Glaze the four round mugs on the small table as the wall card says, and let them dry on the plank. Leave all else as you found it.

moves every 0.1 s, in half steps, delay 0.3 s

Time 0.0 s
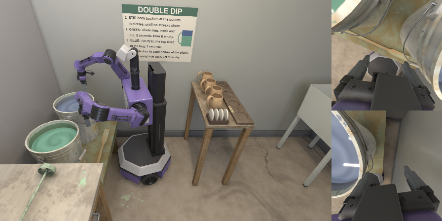C536 R332714614500600500468500595094e404628586 L368731518500600500468500595094e419656454

hold
E491495
E469483
E437465
E404446
E377431
E360422
E355419
E363424
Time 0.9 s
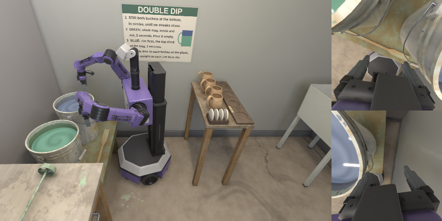C536 R332715614500600500468500595094e404628586 L368731518500600500468500595094e419656454

E384435
E416453
E451473
hold
hold
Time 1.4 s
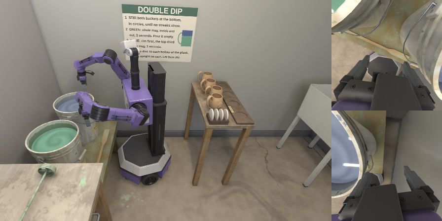C536 R332714614500600500468500595094e404628586 L368731518500600500468500595094e419656454

hold
hold
hold
hold
R500498500 L500498500
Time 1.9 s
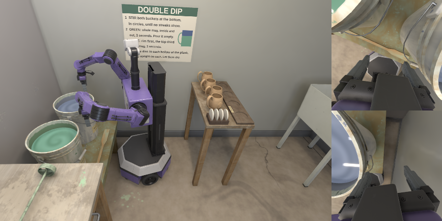C536 R332714614500600500468500595094e404628586 L368731518500600500468500595094e419656454

R500492500e500492500 L500492500e500492500
R500482500e500482500 L500482500e500482500
R500468500e500468500 L500468500e500468500
R500456500e500456500 L500456500e500456500
R500442500e502448501 L500442500e502446501
R500434500e504444502 L500436500e502442501
R502438501e504444502 L500438500e502444501
R500444500e502446501 L502444501e500446500
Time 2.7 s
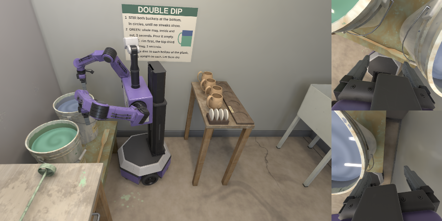C536 R332710614500600500468500595094e404623586 L368726518500600500468500595094e419652454

R500448500e500448500 L500448500e500448500
R500448500e500448500 L500448500e500448500
R500450500e500448500 L500448500e500448500
R500448500e500448500 L502448501e500448500
R500450500e498448499 L502450501e500448500
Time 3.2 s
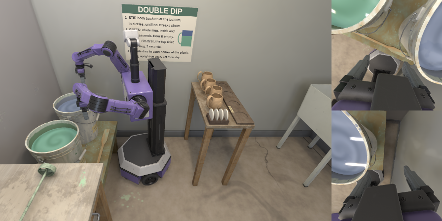C536 R332697614500600500468500595094e405612586 L368713518500600500468500595094e419640454

R500448500e500448500 L500448500e500448500
R500448500e500448500 L500448500e500448500
R500448500e500448500 L500448500e500448500
R500448500e500448500 L500448500e500448500
R500448500e500448500 L500448500e500448500
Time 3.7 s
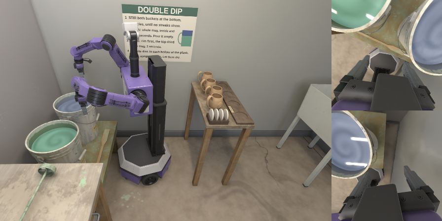C536 R332686614500600500468500595094e405601586 L368702518500600500468500595094e419629454

R500448500e500448500 L500450500e500448500
R500450500e500448500 L500450500e500448500
R500448500e500448500 L501450498e500448500
R500454500e498448499 L500452500e498450499
R500462500e494452498 L500460500e496454498
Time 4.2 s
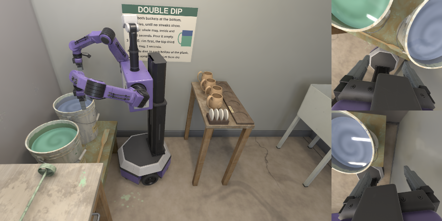C536 R332675614500600500468500595094e405590586 L368691518500600500468500595094e419618454

R501474498e496466498 L500474500e496468498
hold
hold
R500498500
hold
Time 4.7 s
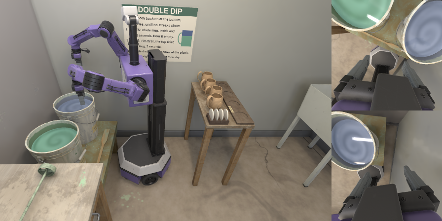C536 R332666614500600500468500595094e404579586 L368682518500600500468500595094e419608454

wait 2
E504501
E520505
E547511
E579519
E610527
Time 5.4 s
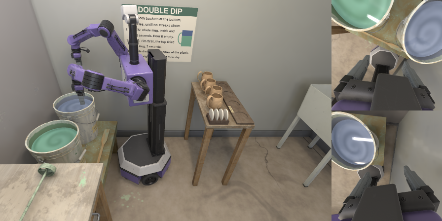C536 R332665614500600500468500595094e404579586 L368681518500600500468500595094e419607454

E635534
E652538
E661540
E660540
E650537
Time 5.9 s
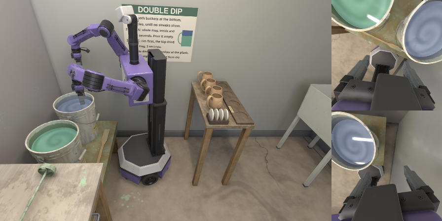C536 R332665614500600500468500595094e404579586 L368681518500600500468500595094e419607454

E630532
E604526
E571518
hold
hold
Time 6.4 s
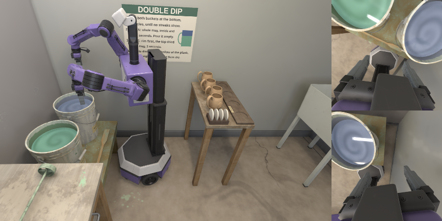C536 R332665614500600500468500595094e404579586 L368681518500600500468500595094e419607454

hold
hold
hold
hold
hold
hold
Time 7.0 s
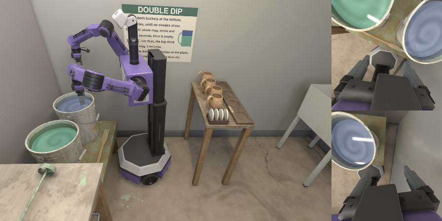C536 R332665614500600500468500595094e404579586 L368681518500600500468500595094e419607454

L500500500500496500500
L501500498503488499500
L501500496505478497500
L500498494509468497500e505518478
L501498492512458495500
L502500488513446494500e509532465
L501500484513434492500e510536461
L500500479514424488500e514542456
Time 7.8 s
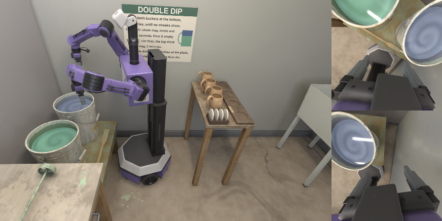C536 R332665614500600500468500595094e404579586 L368681518501600503455498590094e419608453

L500502473515416486500e519546454
L502504467516408482500e524550451
L502504463517398478500e529552450
L501506456517390474500e536554448
L502508448516384469500e542558448
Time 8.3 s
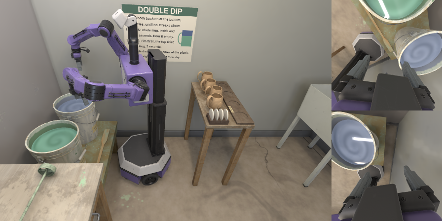C536 R332665614500600500468500595094e404579586 L368681513504599515416495555094e421616445

L504510441515380465500e548558450
L506514435515376461500e553556452
L510518430512374456500e556556455
L514520425512372451500e562554459
L516522419510370449500e567552463
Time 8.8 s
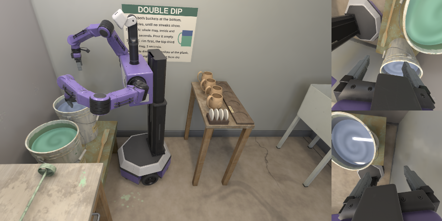C536 R332665614500600500468500595094e404579586 L368683502505594533407516467094e432630431

L521524414509370446500e572546466
L526526414507372446500e573542469
L530528413506376443500e577536476
L534528414505380445500e576528480
L536528415503384444500e572526485
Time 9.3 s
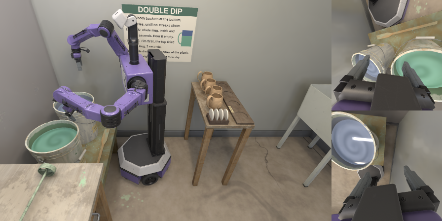C536 R332665614500600500468500595094e404579586 L371688486503590543473542413094e443639425

L539526418503390446500e569518489
L540524422502396448500e566510492
L542522427501404452500e563506495
L540520433500412456500e558506498
L540518441500422460500
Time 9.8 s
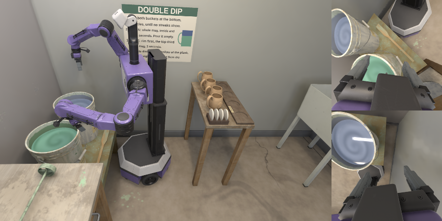C536 R332665614500600500468500595094e404579586 L380694467499588547569535437094e462646420

L536514447498432466500
L531512455499442470500
L527508462498452474500
L521508473498462480500
L515504480498474487500
